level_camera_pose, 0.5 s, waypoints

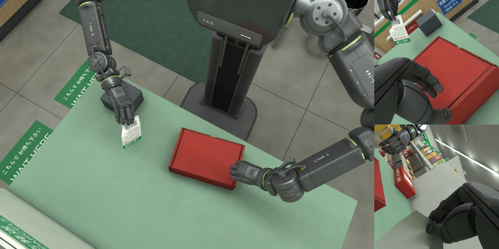R -177 888 366, 12 76 -64, 56 -59 -59, 0, tips 13 35 104, 18 42 105, 4 44 106, -10 37 101, -23 39 92. L 195 947 213, 2 99 11, 89 3 -45, 26, tips 13 -20 105, 18 -58 105, 4 -59 105, -11 -59 102, -23 -61 92. Base. Camera 1080, 1 93 37, 100 -1 0
R456722341512576436556441441000t500500500i500500500m500500500r500500500l500500500 L549737303502599511589503455026t500500500i500500500m500500500r500500500l500500500 B500500500

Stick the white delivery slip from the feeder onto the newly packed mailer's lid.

R496721322490572431538439431000t503514495i499491496m500494497 L549737303502599511589504455026
